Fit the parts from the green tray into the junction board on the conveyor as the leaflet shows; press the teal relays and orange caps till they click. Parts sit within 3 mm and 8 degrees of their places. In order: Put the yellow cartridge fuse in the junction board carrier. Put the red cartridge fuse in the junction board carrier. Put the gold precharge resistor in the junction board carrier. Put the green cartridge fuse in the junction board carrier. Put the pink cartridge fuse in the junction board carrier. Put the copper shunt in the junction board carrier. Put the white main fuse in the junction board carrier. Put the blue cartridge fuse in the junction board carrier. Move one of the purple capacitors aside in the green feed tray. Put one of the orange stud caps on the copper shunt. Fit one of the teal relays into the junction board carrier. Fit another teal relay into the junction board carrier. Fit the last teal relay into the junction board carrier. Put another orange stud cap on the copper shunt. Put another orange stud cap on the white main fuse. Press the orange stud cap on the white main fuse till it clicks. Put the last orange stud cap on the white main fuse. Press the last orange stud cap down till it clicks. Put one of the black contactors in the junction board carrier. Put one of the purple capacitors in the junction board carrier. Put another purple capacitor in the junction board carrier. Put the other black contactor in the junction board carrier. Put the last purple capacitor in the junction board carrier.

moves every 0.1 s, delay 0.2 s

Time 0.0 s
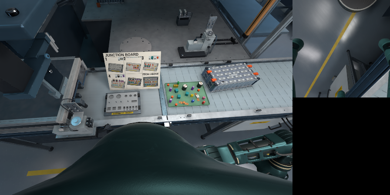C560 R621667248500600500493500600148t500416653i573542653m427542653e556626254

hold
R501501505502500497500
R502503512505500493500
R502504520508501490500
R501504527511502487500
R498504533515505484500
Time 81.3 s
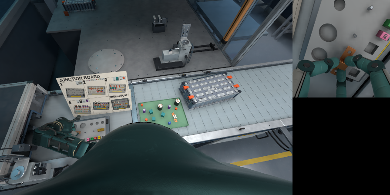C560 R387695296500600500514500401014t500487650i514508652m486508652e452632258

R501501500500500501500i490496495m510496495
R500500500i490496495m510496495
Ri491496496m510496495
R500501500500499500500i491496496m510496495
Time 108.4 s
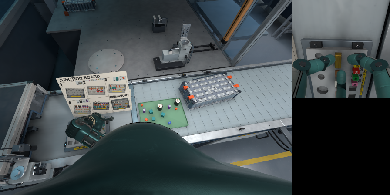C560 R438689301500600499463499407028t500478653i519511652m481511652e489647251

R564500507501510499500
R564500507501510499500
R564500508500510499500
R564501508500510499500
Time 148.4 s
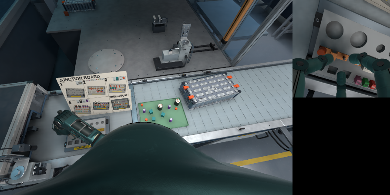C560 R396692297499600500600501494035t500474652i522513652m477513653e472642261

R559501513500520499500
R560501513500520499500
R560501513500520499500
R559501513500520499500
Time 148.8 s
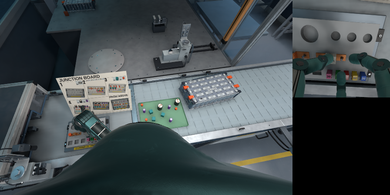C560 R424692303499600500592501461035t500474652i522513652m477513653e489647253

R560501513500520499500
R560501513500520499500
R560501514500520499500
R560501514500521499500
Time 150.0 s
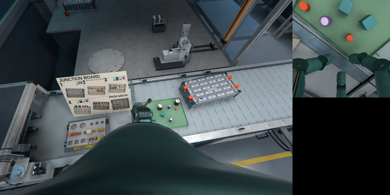C560 R496692318499600500526500404035t500474652i522513652m477513653e499648237

R529500507500514498500
R523500505500513499500
R517500504500510499500
R511500503500507499500
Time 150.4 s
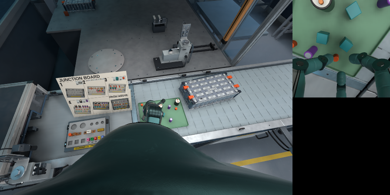C560 R510693321499600500504500400035t500474652i522513652m477513653e499648240

R505500502
hold
hold
hold
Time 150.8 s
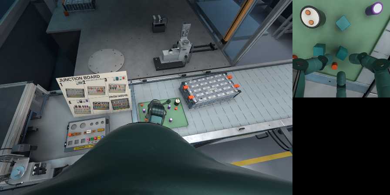C560 R514693322500600500495500400035t500474652i522513652m477513653e499648242

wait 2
R500496500e500497500
R500491500e500492500
R500490500e500490500
hold
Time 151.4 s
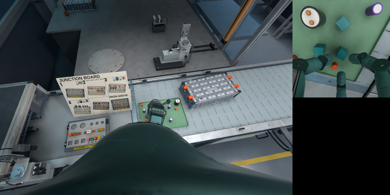C560 R514692322500600500496500400035t500474652i522513652m477513653e499648242

hold
hold
hold
R500490500500488500500
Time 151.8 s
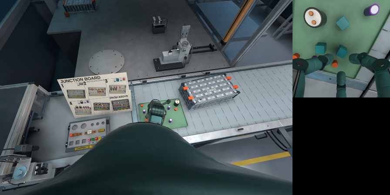C560 R514692322500600500496500400035t500474652i522513652m477513653e499648242

R500482500500475500500
R500486500500468500500
R500494500500466500500
R500499500500466501500
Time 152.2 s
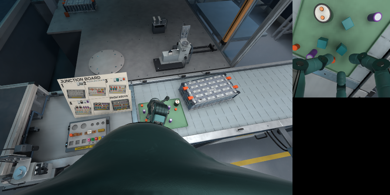C560 R514687322500600500532500405035t500474652i522513652m477513653e500648244

R500500500500466501500
R499500500500465500500
R499501500500465500500
R500503500500466500500
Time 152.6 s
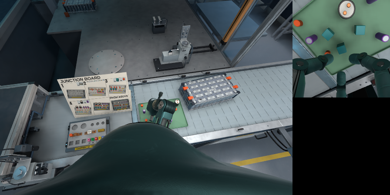C560 R514687322500600500570500429035t500474652i522513652m477513653e503648250

R500505500500467500500
R500509500499467500500
R500513500499470500500
R500515500500479500500
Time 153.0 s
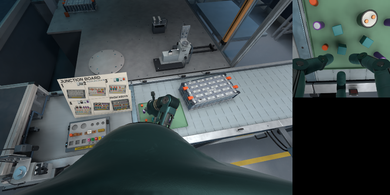C560 R514690322500600500596500472035t500474652i522513652m477513653e506647257

R500514500500490500500
R500508500500497500500
R500502500
R500500500500500500500
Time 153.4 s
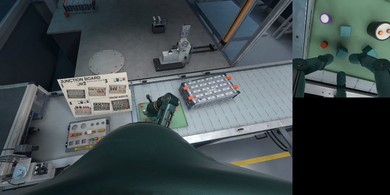C560 R514695322500600500600500492035t500474652i522513652m477513653e507646260

hold
R500501500
R500508500500499500500
R501516499
R501520499
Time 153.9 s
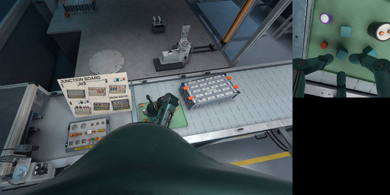C560 R514698322500600500600500494035t500474652i522513652m477513653e506646260

R500521500
R500517500
R500512500
R500506500
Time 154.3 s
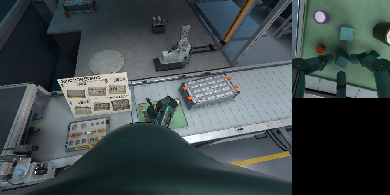C560 R514705322500600500600500494035t500474652i522513652m477513653e506646260

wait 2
Rt500503500i498499500m503498500
Rt500505500i496498500m505497500
hold
Rt500505500i496497500m505497500
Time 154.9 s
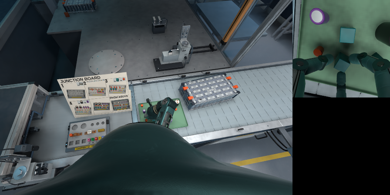C560 R514706322500600500600500493032t500476652i522512652m479512653e506646259

Rt500501500i498499499m503499499
Rt500503498i494496497m507496496
Rt500506496i489494494m511493493
R500496500t500509496i486492493m514492493
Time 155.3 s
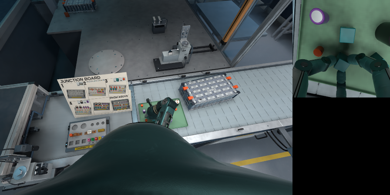C560 R514706322500600500600500493026t500480652i519511653m482511653e506646259

R500493500t500507497
R500495500
hold
R500499500
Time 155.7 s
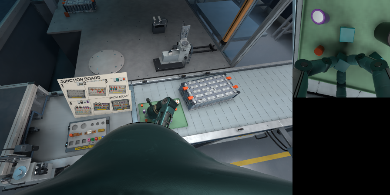C560 R514705322500600500600500493022t500483651i519511652m483510652e506646259

hold
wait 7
R499484499500499500500
R496469499
R488470496499499500500
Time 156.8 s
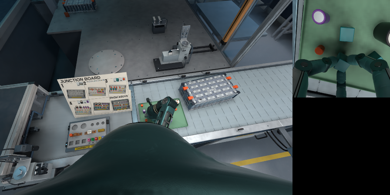C560 R514704322500600500600500494022t500483651i519511652m483510652e506646259

R477480492499499500500
R466489488500498500500t500505498i486493493m514494493
R458495486500497500500
R451499484500497500500i486493493m514494493
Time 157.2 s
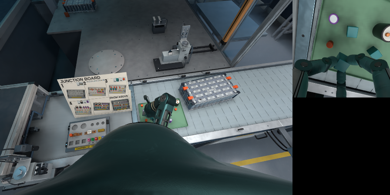C560 R506692319500600500600500495022t500483651i519511652m483510652e503647256

R446500482500497500500i486493493m514494493
R443500480500497501500i486493493m514494493
R442500480500497501500i486493493m514494493
R442500480500497501500i486493493m514494493
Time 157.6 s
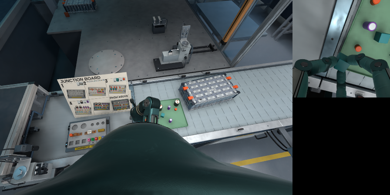C560 R485692312501600500600499500022t500483651i518511652m483510652e500648247

R442501481500497501500i486494493m514494493
R442500481500496501500i486494493m514494493
R442500481500496501500i486494493m514494493
R442500481500497502500i486494493m514494493
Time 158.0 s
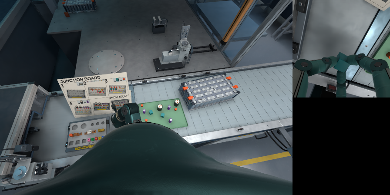C560 R456692303502600500600498506022t500483651i518511652m483510652e499648245

R441500481500497502500i486494494m514494493
R442500481500497501500i486494494m514494493
R444500482500497501500i486494494m514494493
R448500483500497501500i486494493m514494493
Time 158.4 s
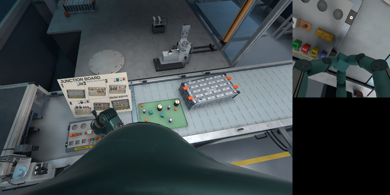C560 R431692294501600500599499511022t500483651i518511652m483510652e493648250

R452500485499497501500i486494493m514494493
R458500487i486494493m514494493
R464502489500498501500i486494493m514494493
R472507491i486494494m514494493
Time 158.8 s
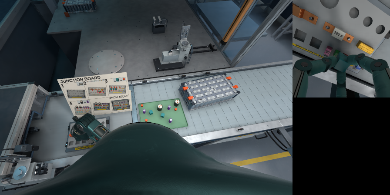C560 R413692288501600499599499515022t500483651i518511652m483510652e482646255

R480510493500499501500i486494494m514494493
R489512496i486494494m514494493
R496512499i486494493m514494493
R500508500i485494493m514494493
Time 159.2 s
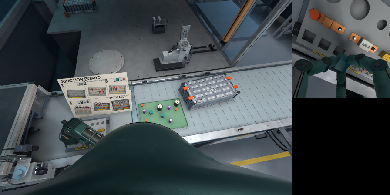C560 R402696284501600499599499516022t500483651i518511652m483510652e476644256

Ri485494493m514495493
Ri486494493m514495493
Ri486494493m514495493
Ri485494493m514495493
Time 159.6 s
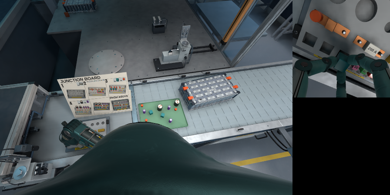C560 R401698284500600499599500516022t500483651i518511652m483510652e476644256

R499500502500499500500i486494493m514495493
R499500503i486494493m514495493
R499501502500499500500i486495493m514495493
Ri486495493m514495493
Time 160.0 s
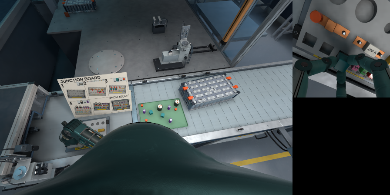C560 R401698285500600500598500517022t500483651i518511652m483510652e476644256

R500501500i485495494m515495493
R501501500i485495494m514495493
R501502499i485495494m514495493
R501502499i485495493m514495493
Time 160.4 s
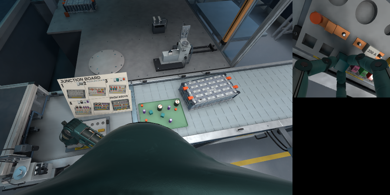C560 R401699285500600500598500518022t500483651i518511652m483510652e476644257

R500503500i485495493m514495493
R500503500i485495493m515495493
R500502500i485495493m515495493
Ri485495493m515495493
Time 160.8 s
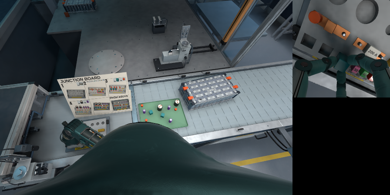C560 R401700285500600500598500518022t500483651i518511652m483510651e476644256

Ri485495493m515495493
Ri485495493m515495493
Rt500508496i482493491m518493491
R500503500t500516492i473487483m527488483
R500505500t500520489i468485478m532485478
R500507500i468485479m532485478
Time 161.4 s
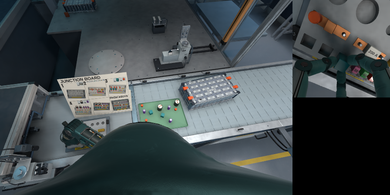C560 R401701285500600500598500518021t500484650i518510651m483510651e476644257

R501508500i468485479m532485478
R500509500t500518490i468485479m532485478
R500510500i468485479m532485478
R501510500i468485479m532485479
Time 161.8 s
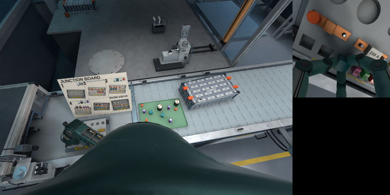C560 R400702285500600500598500518020t500485649i518510651m484509651e475644257

R500509500i468485478m532486478
Ri468485479m532486479
Ri468485479m532486478
R501504500i468486479m532486478
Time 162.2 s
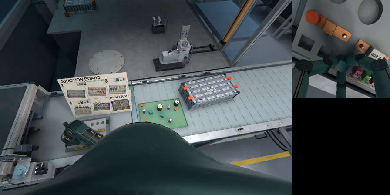C560 R400703285500600500598500518020t500485650i518510651m484509651e475644257

R501502500i468486479m532486478
R501500500i468486479m532486478
R501498500i468486479m532486478
Ri468486479m532486478
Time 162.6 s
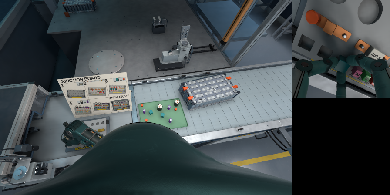C560 R401703285500600500598500518020t500484650i518510651m484509651e476644256

Ri468486479m532486478
Ri468486479m532486478
Ri468486479m532486478
Rt500514493i475489485m525489485
Rt500505498i491496496m509496496
Rt500499500i501500500m499500500
Rt500499500
R501499500500499500500t500498500i501501500m499501500
Rt500498500i501501500m499501500
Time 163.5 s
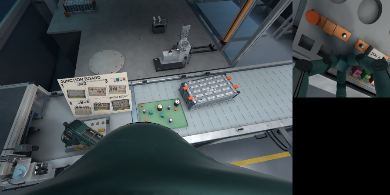C560 R401702285500600500598500518024t500483651i519511651m482510652e476644256

Rm499501499
Rt500499499
R500498500
R501492500
R504485502500501500500
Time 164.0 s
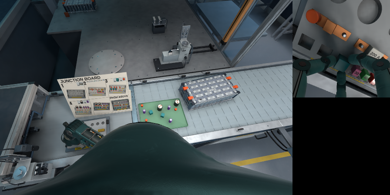C560 R401702285500600500598500519028t500480650i521512652m480511651e476644256

R514485505500503500500t500499501m499500501
R525488509500504500500t500497502m498501501
R535493513500504500500t500496502i501501500m498501501
R543497516500505500500t500496502i501501501m498501501
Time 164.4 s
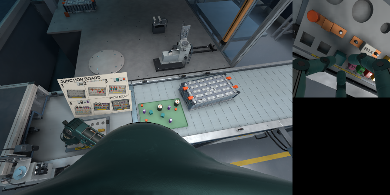C560 R405697286500600500599500516029t500479650i521512652m480512651e481645255

R549499518500506500500t500497501
R554500519500507499500
R556501520500507499500t500499500i501500500
R557501520500507499500
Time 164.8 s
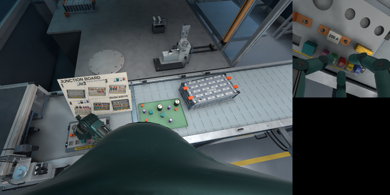C560 R428695294499600500600501506034t500475652i522513653m478513652e493648250

R557500521500507499500
R557500521500507499500
R558501521500507499500
R558501522500508499500
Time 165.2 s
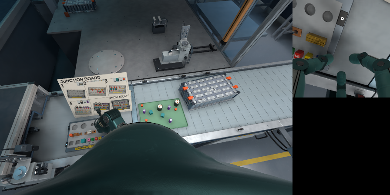C560 R452695303499600499600501496035t500474652i523513652m478513652e499648244

R558501522500508499500
R558500522501507499500
R558500522501507498500
R558501522500507498500
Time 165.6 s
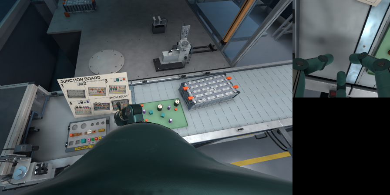C560 R478695312498600500599502484035t500474652i523513652m478513652e500648244

R558501522500507499500
R556500521500507499500
R552500520500506499500
R547500518500506499500
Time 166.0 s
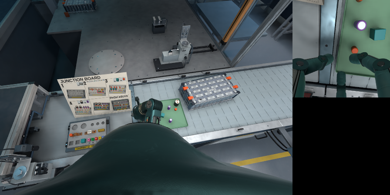C560 R499695319499600500597501475035t500474652i523513652m478513652e503648253

R541500515500505499500
R536500513500504498500
R530500511500504499500
R524500509500503499500
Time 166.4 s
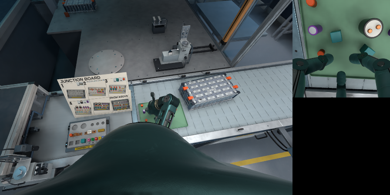C560 R519695326499600500595501467035t500474652i523513652m478513652e509646262

R518499507500502499500
R514499505500502499500
R508500503
hold
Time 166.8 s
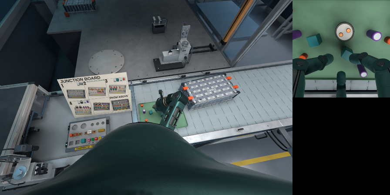C560 R529695330500600500593500463035t500474652i523513652m478513652e513644267

R500500500500500500500
R499500500
hold
R500501499
R501503498
R501509498
